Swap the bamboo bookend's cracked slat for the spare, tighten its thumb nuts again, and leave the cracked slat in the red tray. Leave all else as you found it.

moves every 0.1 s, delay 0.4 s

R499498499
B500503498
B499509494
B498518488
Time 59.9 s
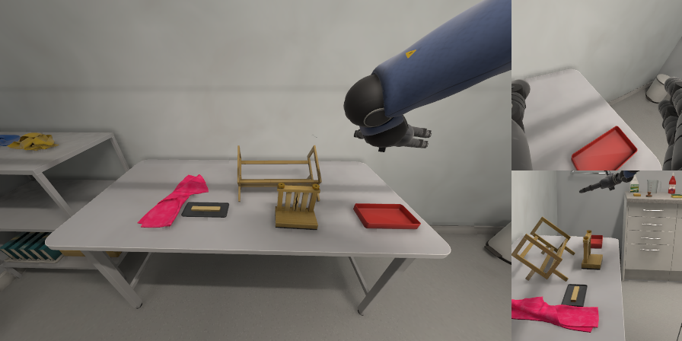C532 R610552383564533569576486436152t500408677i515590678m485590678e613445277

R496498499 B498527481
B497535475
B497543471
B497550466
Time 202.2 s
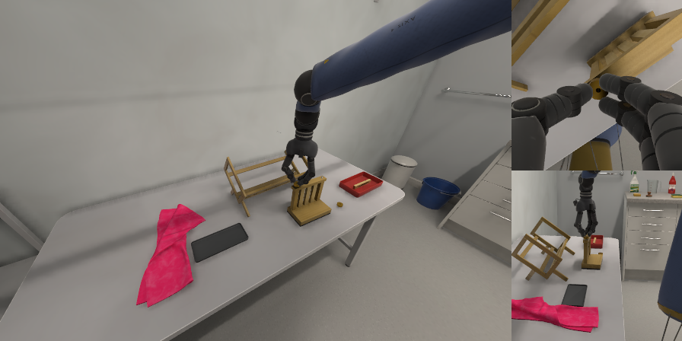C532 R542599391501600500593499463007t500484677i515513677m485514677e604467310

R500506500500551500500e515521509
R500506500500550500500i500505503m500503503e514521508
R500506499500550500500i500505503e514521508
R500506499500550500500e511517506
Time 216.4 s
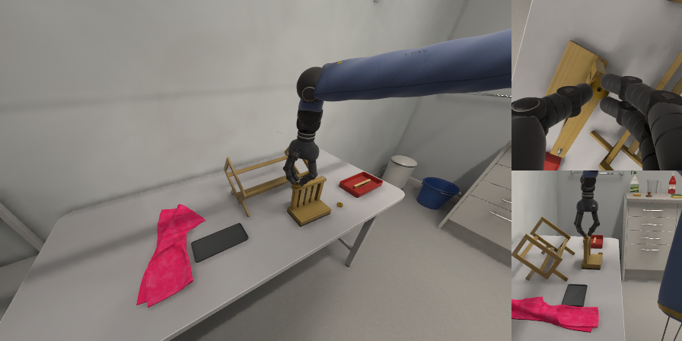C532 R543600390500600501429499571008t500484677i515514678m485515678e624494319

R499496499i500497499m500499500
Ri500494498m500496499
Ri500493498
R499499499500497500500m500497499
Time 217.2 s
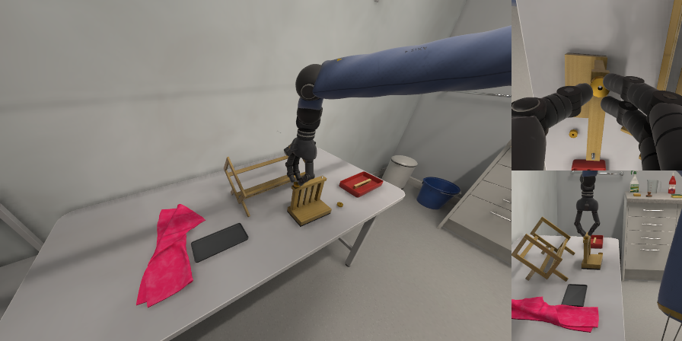C532 R543598389500600500456500590009t500484677i515516679m485516679e623493319

R499499501500453500500
R499499500500452500500e494489496
R499498501501452500500
R499498501501452500500
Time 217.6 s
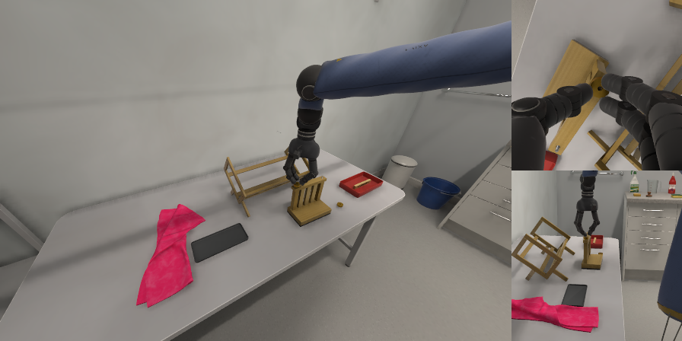C532 R543599389500600500415500553008t500484677i515515678m485514678e622490318

R499499500500452500500e492488497
R498499500500452500500
R498499501501451500500e490487496
R498499501501452500500
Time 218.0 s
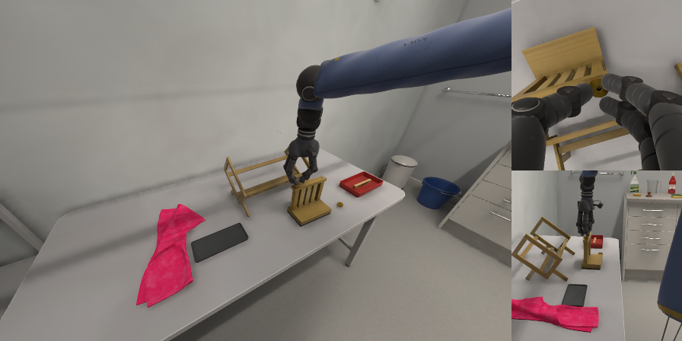C532 R543598390500600500402500482008t500484677i515515678m485514678e619485316

R497498500501452500500
R497498500501451500500e489487496
R497499499500451500500
R497499499500452500500
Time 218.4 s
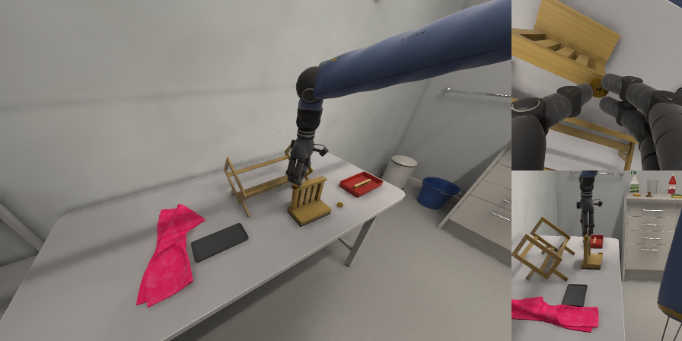C532 R543599391500600500440500420008t500484677i515515678m485514678e615479314

R498499499501451500500e488487495
R498498498501450500500
R497498498501449500500
R498499498501449500500e484486494
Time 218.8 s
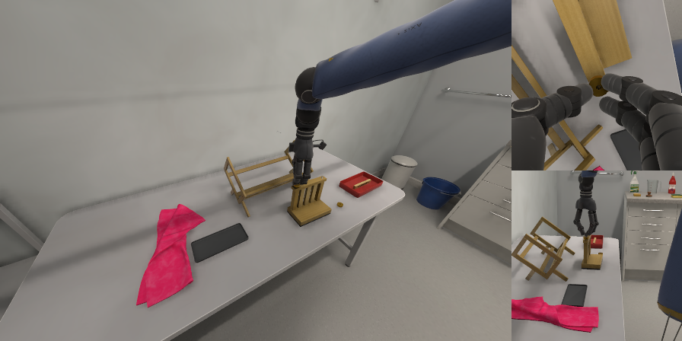C532 R542599391500600499510499400008t500484677i515515678m485514678e610472312

R499499498500450500500
R498498498500449500500
R499499498501449500500
R499498498501450500500e483487494
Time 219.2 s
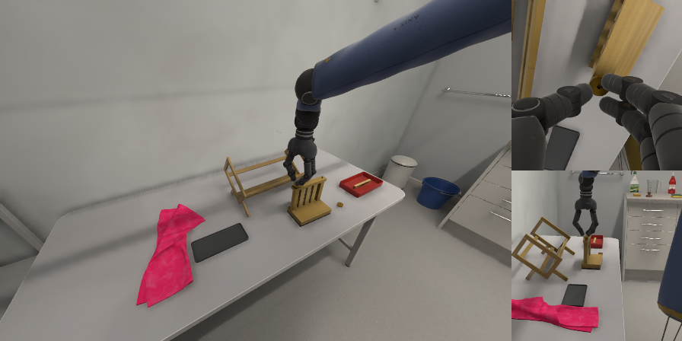C532 R542599391500600500577500436008t500484677i515515678m485514678e604466309

R499499498500452500500
R499503498500469500500
R499509499500491500500e508511508
R499507500500518500500e522521513
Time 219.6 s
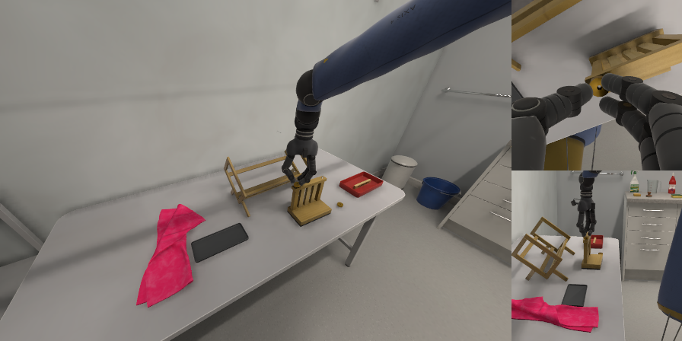C532 R542599390500600500600500508008t500484677i515515678m485514678e597459306

R499506501500540500500
R498505501500550501500
R497505500500551501500i500503502m500502502
R498505500499552500500i500504502e517521511
